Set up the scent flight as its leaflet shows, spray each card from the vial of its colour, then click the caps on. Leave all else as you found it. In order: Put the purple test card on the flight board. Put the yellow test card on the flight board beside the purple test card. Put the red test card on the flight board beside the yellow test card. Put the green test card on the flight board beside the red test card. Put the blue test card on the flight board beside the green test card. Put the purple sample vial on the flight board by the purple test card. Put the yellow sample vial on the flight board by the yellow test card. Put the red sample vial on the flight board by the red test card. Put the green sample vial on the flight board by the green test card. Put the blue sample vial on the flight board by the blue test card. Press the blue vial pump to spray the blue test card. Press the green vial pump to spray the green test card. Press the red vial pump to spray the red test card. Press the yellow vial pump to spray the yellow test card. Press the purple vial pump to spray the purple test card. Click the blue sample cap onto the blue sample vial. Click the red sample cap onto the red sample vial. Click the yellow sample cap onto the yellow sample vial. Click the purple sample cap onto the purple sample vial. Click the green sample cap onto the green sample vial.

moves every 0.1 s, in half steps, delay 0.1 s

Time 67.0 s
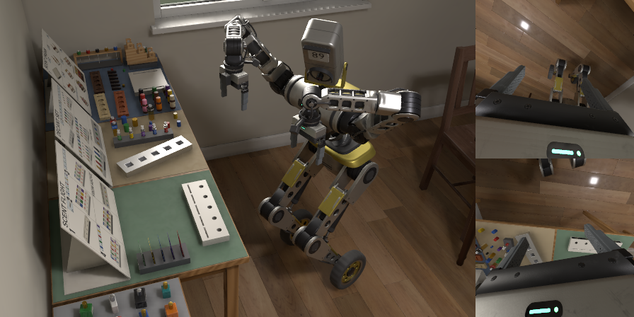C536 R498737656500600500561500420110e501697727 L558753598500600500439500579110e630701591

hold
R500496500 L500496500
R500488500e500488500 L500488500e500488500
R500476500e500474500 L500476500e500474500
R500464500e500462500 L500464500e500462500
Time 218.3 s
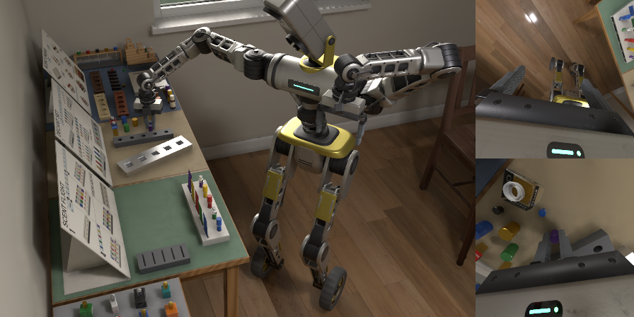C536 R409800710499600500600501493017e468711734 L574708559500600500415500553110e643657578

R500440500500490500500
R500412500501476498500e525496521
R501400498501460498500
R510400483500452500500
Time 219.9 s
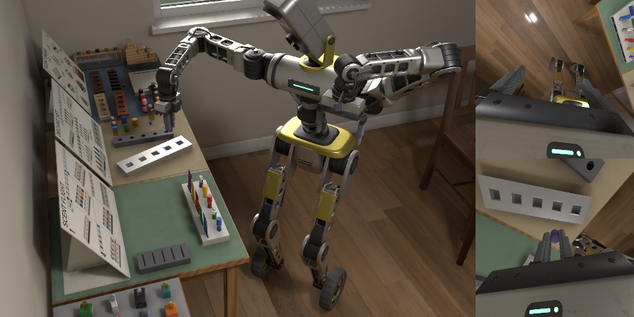C536 R438769659499600500542500591017e463708729 L574708559500600500415500553110e643657578

R557500406500452500500
R556500405500452500500
R556500405500452500500
R556502405498452499500
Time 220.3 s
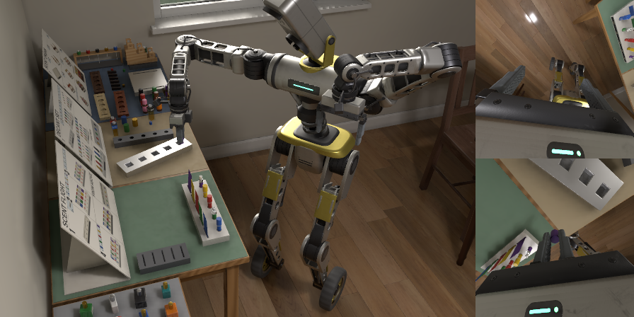C536 R450769639499600500508500600017e452710714 L574708559500600500415500553110e643657578

R556502405498454499500e464504397
R556504405500454500500
R554510409500454500500
R544522426498460499500
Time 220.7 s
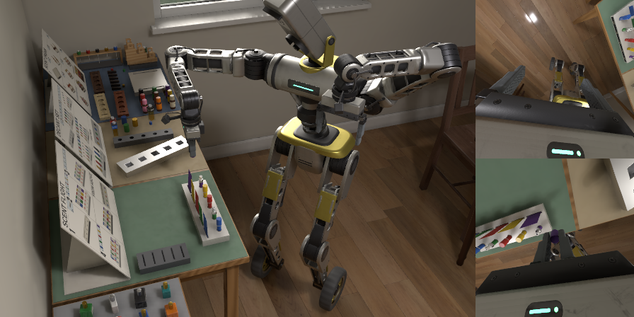C536 R462770619499600500473500596017e444712691 L574708559500600500415500553110e643657578

R529528448498472499500
R516524472498486499500
R507516488
R502506497500498500500
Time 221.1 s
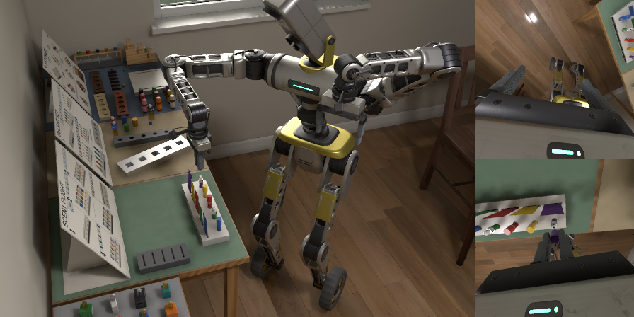C536 R468775609500600500457500590017e443714677 L574708559500600500415500553110e643657578

R500502500
hold
hold
hold
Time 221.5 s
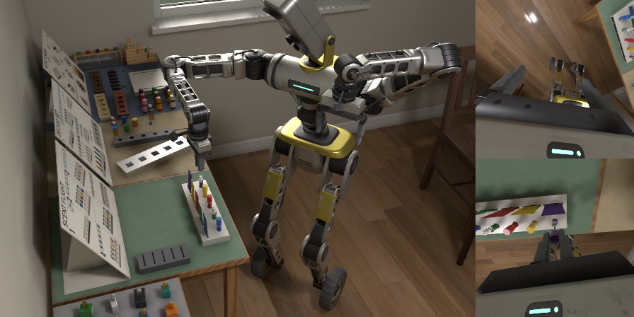C536 R468775609500600500456500590017e443714677 L574708559500600500415500553110e643657578

R500520500
R502540501
R502544501
R500536500
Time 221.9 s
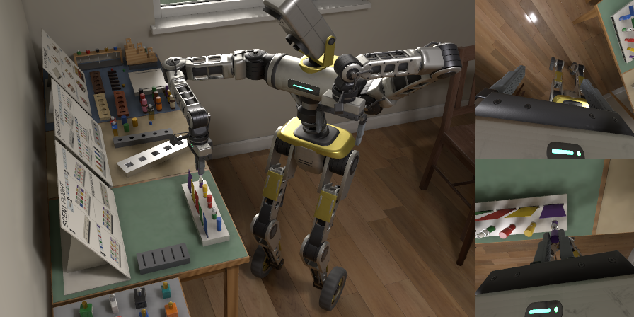C536 R468781609500600500456500590017e443716676 L574708559500600500415500553110e643657578

R500528500
R500522500
R500520500
R500520500
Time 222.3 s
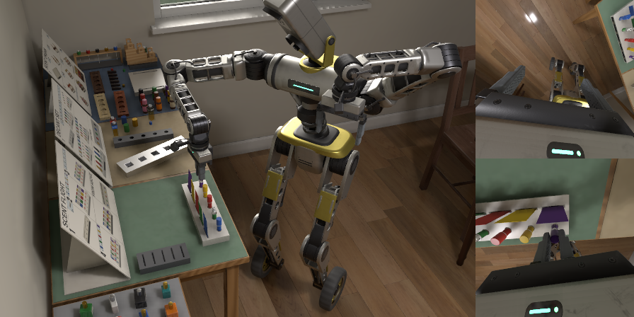C536 R468786609500600500456500590017e444718676 L574708559500600500415500553110e643657578

R500520500
R501522503e500500496
R501522503
R501516503
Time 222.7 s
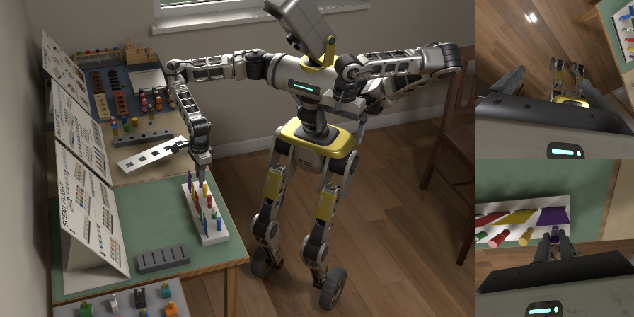C536 R468788609500600499456500590017e444719675 L574708559500600500415500553110e643657578

R501498503
R501482503
R499480502
R500488500
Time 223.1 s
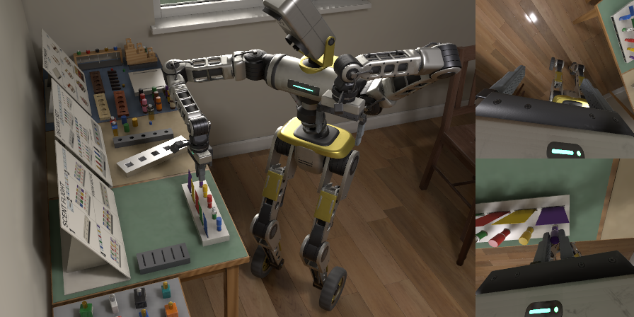C536 R468786609500600500456500590017e444718676 L574708559500600500415500553110e643657578

hold
hold
R500508500
R500516500500500500511
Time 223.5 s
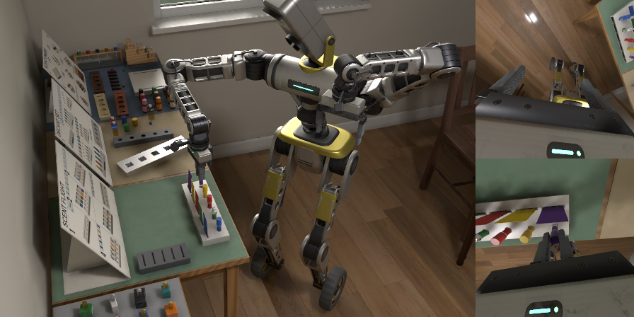C536 R468786609500600500456500590017e444718676 L574708559500600500415500553110e643657578

hold
hold
hold
R500496500
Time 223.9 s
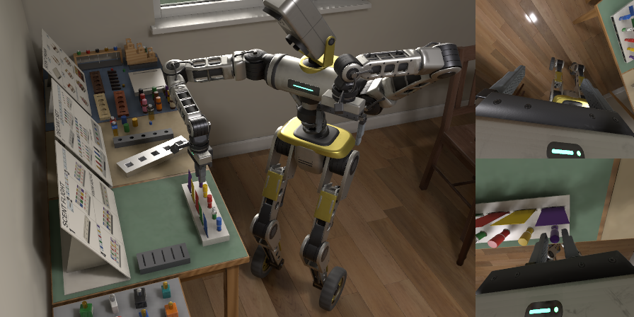C536 R468788609500600500456500590028e444718675 L574708559500600500415500553110e643657578

R500472500
R499446506500498500500
R490432526500490500500
R481434554500484500500
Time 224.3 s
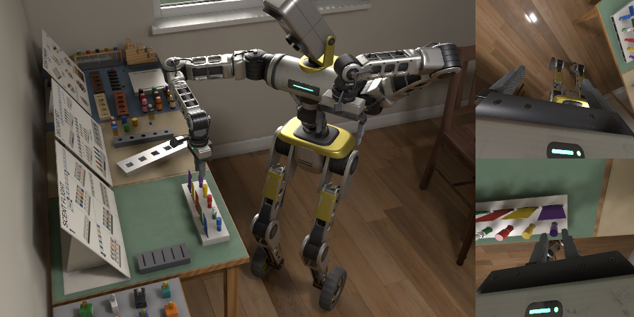C536 R468780610500600500455500589028e443716677 L574708559500600500415500553110e643657578

R470452577500482500500
R466476593500482500500
R463492598502482501500
R462498600503482499500
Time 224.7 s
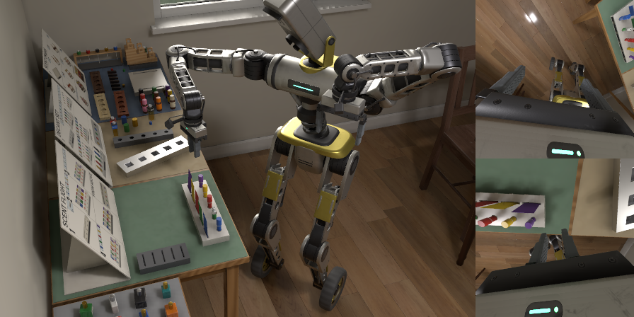C536 R462772627500600499443501582028e445712695 L574708559500600500415500553110e643657578

R462500600501482498500
R462500600500482500500
R463500598500482500500
R464500597502482501500
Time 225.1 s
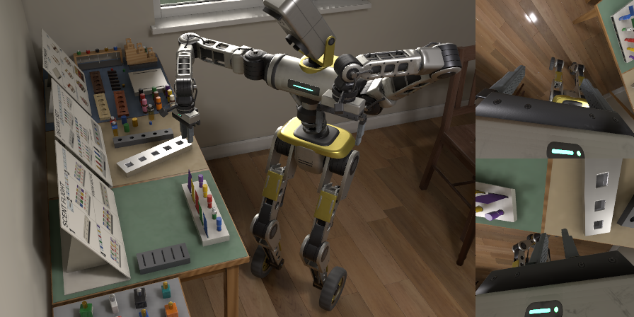C536 R452771651500600499432501573028e458709723 L574708559500600500415500553110e643657578

R470500582502486501500e555496565
R476500562500490500500
R486500538
R494502519
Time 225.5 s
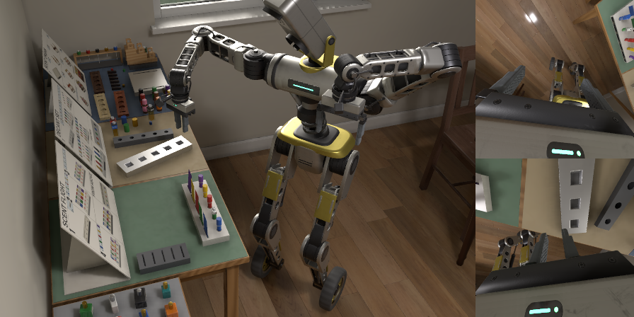C536 R448771664500600499426501568028e467709733 L574708559500600500415500553110e643657578

R497500505502500501500
hold
hold
hold
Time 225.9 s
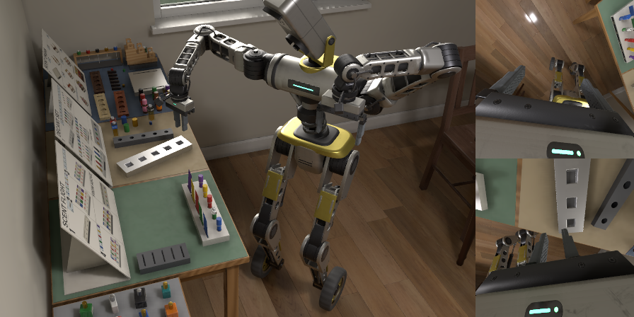C536 R447771666500600500426500567028e468708734 L574708559500600500415500553110e643657578

B501500502
B502500508
B503500517
B505500527
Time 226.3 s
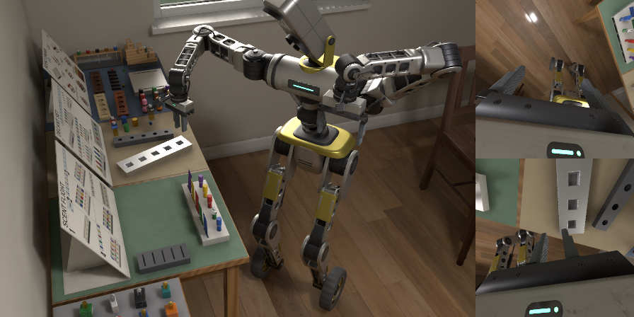C536 R447771663500600500425500566028e468708733 L575708558500600500414500552110e644657578

B506500536
R499500497 L501500498 B508500543
B510501551
B511501558
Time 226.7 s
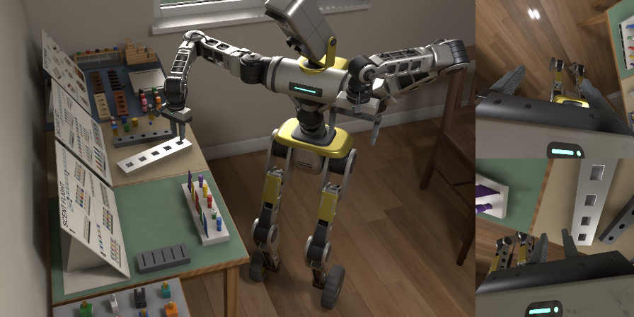C536 R446771647500600500418500558028e459708720 L585708557500600500409500542110e650657583

B512501565
R501500498 L502500501 B513501570
B514501575
B515501578
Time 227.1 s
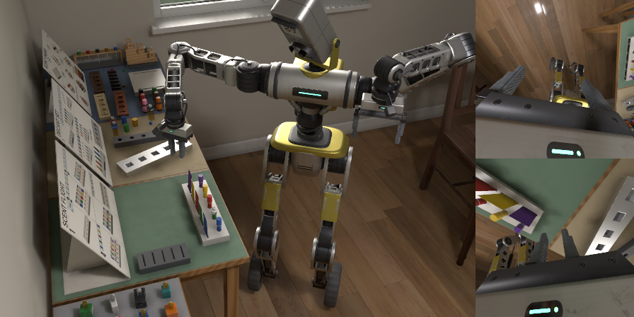C536 R449771613500600500407500538028e445708685 L605708557500600500402500520110e664657599

R500500500 B515501581
B515501582
B515501583
B516501583
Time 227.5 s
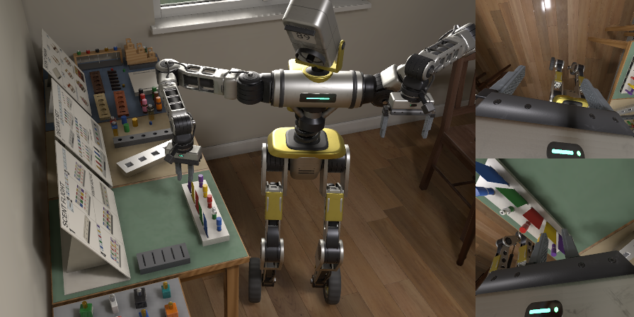C536 R459771583500600500402500517028e440708657 L624708561500600500400500499110e671657612

B516501582
B515501579
B514501576
L501500502 B513501571
